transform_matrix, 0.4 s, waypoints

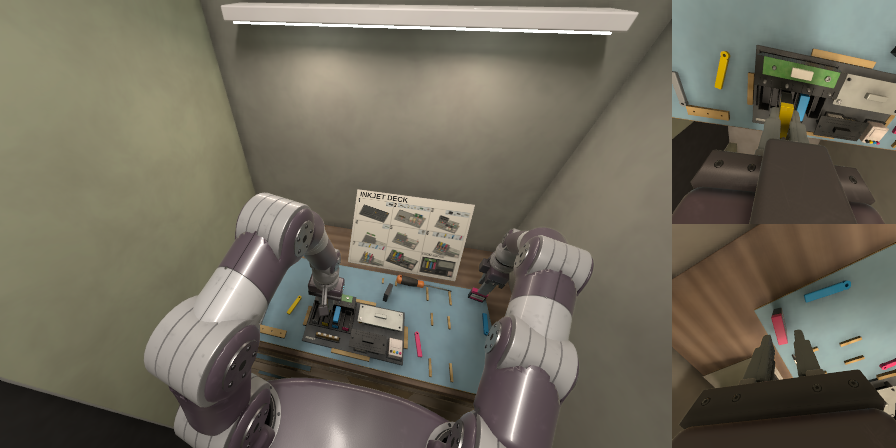R 550 -394 98, -1 1 -100, -96 27 1, 30. L 384 108 123, 0 0 -100, -4 -100 0, 15. Base. Camera 24 13 835, 70 13 -70, 18 -98 0
right matrix: -0.274 -0.962 -0.006 0.550 -0.962 0.274 0.008 -0.394 -0.006 0.008 -1.000 0.098; gripper: 0.030
left matrix: 0.999 -0.045 0.001 0.384 -0.045 -0.999 0.004 0.108 0.001 -0.004 -1.000 0.123; gripper: 0.015
base: 0.000 0.000 0.000

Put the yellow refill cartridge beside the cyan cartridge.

right matrix: -0.256 -0.967 -0.002 0.554 -0.967 0.256 0.001 -0.401 -0.001 0.002 -1.000 0.097
left matrix: 0.999 -0.045 0.000 0.385 -0.045 -0.999 0.004 0.108 0.000 -0.004 -1.000 0.123; gripper: 0.000
